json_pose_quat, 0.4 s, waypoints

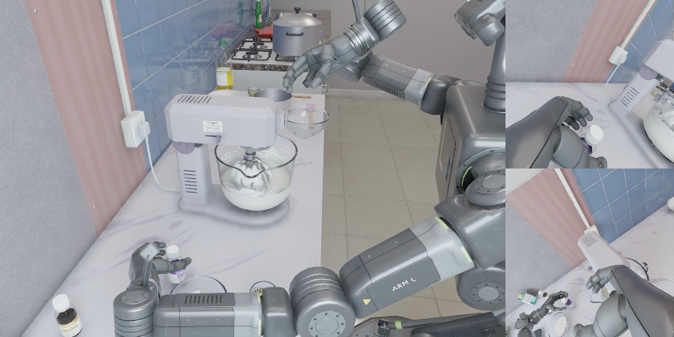R 414 9 407, 27 81 -52, 84 -46 -28, 59, tips 15 10 124, 24 84 125, 6 84 125, -10 40 66, -21 39 60. L 631 265 81, -23 -88 -42, -97 25 0, 60, tips 15 -8 125, 21 -85 126, 4 -82 125, -12 -82 122, -27 -82 109. Camera 264 775 666, 28 -81 -52, -95 -32 -1
{"right": {"position": [0.414, 0.009, 0.407], "rotation": [0.348, -0.783, -0.384, -0.344], "gripper": 0.059, "thumb": [0.015, 0.010, 0.124], "index": [0.024, 0.084, 0.125], "middle": [0.006, 0.084, 0.125], "ring": [-0.010, 0.040, 0.066], "little": [-0.021, 0.039, 0.060]}, "left": {"position": [0.631, 0.265, 0.081], "rotation": [0.425, 0.517, -0.666, 0.329], "gripper": 0.060, "thumb": [0.015, -0.008, 0.125], "index": [0.021, -0.085, 0.126], "middle": [0.004, -0.082, 0.125], "ring": [-0.012, -0.082, 0.122], "little": [-0.027, -0.082, 0.109]}}

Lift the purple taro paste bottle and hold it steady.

{"right": {"position": [0.414, 0.008, 0.407], "rotation": [0.423, -0.854, -0.178, -0.245]}, "left": {"position": [0.630, 0.260, 0.050], "gripper": 0.050, "thumb": [0.015, -0.013, 0.125], "index": [0.021, -0.079, 0.126], "middle": [0.004, -0.074, 0.125], "ring": [-0.012, -0.074, 0.122], "little": [-0.028, -0.075, 0.109]}}
